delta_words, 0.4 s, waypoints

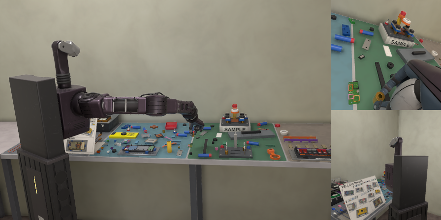R 116 580 1654, -17 97 18, 75 1 66, 4, tips 13 27 104, 13 50 106, 5 37 55, -8 35 49, -18 34 44. Base. Camera 669, -1 26 97, 100 5 0

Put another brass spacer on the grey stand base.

R right 106 up 6 near 42 cw 26 close 4t500503499i500497499m500500504r500499503l500499503 B500500500
